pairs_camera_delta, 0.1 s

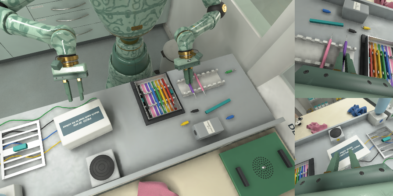R -263 -2 740, 9 95 30, -98 13 -12, 30. L 203 -82 975, 19 90 40, -94 28 -20, 8. Base. Camera 1760, 6 -43 -90

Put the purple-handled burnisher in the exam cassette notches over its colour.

R: position x=+0 y=+0 z=+0 rotation rx=+0.0 ry=+0.0 rz=-0.1 | L: position x=-24 y=-1 z=-24 grip=-8
